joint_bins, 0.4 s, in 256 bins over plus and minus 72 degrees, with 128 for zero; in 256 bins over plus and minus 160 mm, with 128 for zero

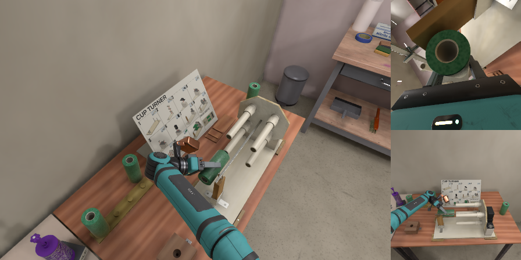R joints 38 12 96 -63 102 47, 446 -541 151, -80 -48 -36, 48 -15 -87, 55. Base. Camera 373 -38 948, 19 -63 -76, -95 -31 2

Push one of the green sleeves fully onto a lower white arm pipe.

129 128 128 127 127 127 124 128 128 128
